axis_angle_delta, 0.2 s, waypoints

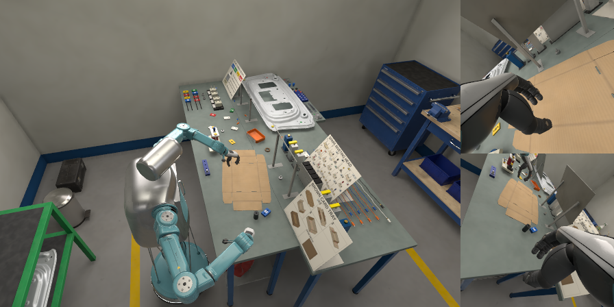R 413 -335 248, 0 0 -100, 62 78 0, 40, tips 15 19 124, 24 74 125, 7 74 125. L 510 311 152, 0 0 -100, -97 -24 0, 42, tips 15 -19 125, 24 -75 126, 7 -75 125. Base. Camera 176 -924 1466, 18 70 -69, 97 -25 0

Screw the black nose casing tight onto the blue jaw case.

right position: 0.0 0.0 0.0; rotation: 0.99 -0.06 0.10 0.1; gripper: 4.0; thumb: 0.0 0.1 0.0; index: 0.0 0.0 0.0; middle: 0.0 0.0 0.0
left position: 0.8 -5.4 -0.9; rotation: 0.00 0.00 -1.00 4.0; gripper: 4.2; thumb: 0.0 0.0 0.0; index: 0.0 0.0 0.0; middle: 0.0 0.0 0.0
